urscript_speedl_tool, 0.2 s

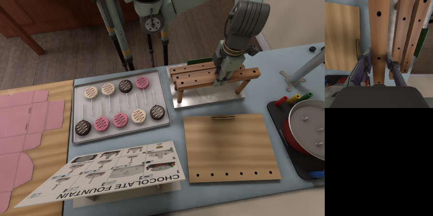R 194 513 346, 0 100 0, -16 0 99, 34. Base. Camera 694, -3 92 40, 100 4 0

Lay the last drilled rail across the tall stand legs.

speedl(in_tool([0.000, 0.000, 0.028, 0.00, 0.00, 0.00]), a=5)
rq_move(255)
set_base([0.000, 0.000, 0.00])
